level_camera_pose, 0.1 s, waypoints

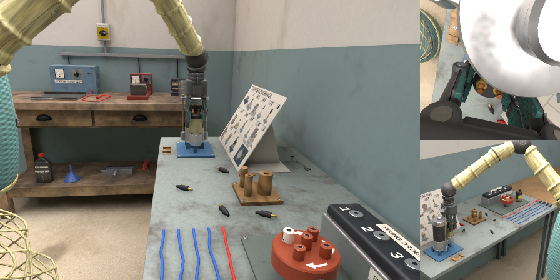R -49 238 1110, 0 100 0, 98 0 20, 47. Base. Camera 392, 1 29 96, 100 -3 0
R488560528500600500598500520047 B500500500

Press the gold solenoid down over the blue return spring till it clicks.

R488560527500600501598500519037
